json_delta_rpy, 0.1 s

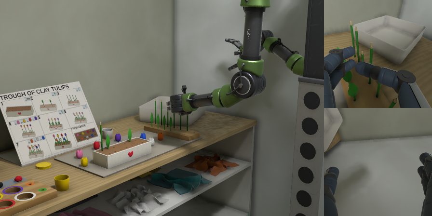R 572 -254 362, 99 -7 -12, 12 0 99, 126, tips 0 -75 146, 12 74 147, -12 74 147. L 565 115 147, 87 -41 -27, -43 -90 -1, 6, tips 0 -21 123, 12 -44 146, -12 -44 147. Base. Camera -872 1472 611, 73 -64 -23, -66 -75 0

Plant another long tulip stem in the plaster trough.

{"left": {"position": {"x": 0.5, "y": -1.3, "z": 0.0}}}
